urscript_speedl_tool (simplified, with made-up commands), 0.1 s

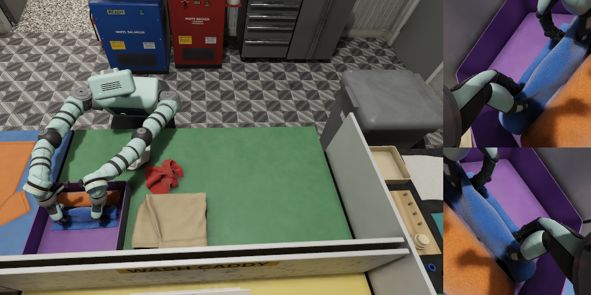R -597 1104 421, -2 94 33, 21 33 -92, 18, tips 13 24 105, 17 54 105, 3 54 105. L -450 1103 428, -2 95 30, 10 -29 95, 15, tips 13 -26 105, 18 -54 105, 4 -53 105. Base. Camera 1953, 4 81 58, 100 -5 0

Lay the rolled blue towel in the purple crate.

right: speedl(in_tool([0.002, -0.009, 0.000, 0.00, 0.00, 0.00]), a=5)
right: rq_move(206)
right: set_thumb([0.000, 0.000, 0.000])
right: set_index([0.000, 0.000, 0.000])
right: set_middle([0.000, 0.000, 0.000])
left: speedl(in_tool([0.000, 0.000, 0.000, 0.00, 0.00, 0.00]), a=5)
left: rq_move(215)
left: set_thumb([0.000, 0.000, 0.000])
left: set_index([0.000, 0.000, 0.000])
left: set_middle([0.000, 0.000, 0.000])
set_base([0.000, 0.000, 0.00])
